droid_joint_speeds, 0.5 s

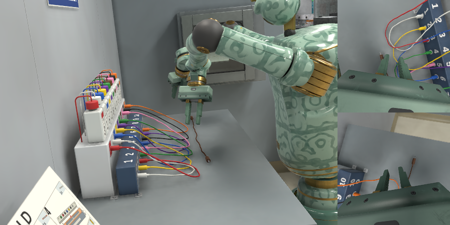R joints 137 52 -130 111 -134 98 -99, 545 -364 145, 29 -41 -87, -82 -57 0, 26. L joints 130 6 -114 104 -113 114 -56, 454 82 145, 14 48 -87, 96 -28 0, 26. Torso joints 235. Base. Camera 375 1320 504, 12 -96 -25, -99 -10 -9

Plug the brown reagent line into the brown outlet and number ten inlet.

[-0.15, 0.23, -0.13, 0.02, -0.20, 0.15, 0.44, 0.76, -0.32, 0.02, -0.01, 0.00, 0.00, 0.05, 0.69, 0.76, 0.000, 0.000, 0.000, 0.000]
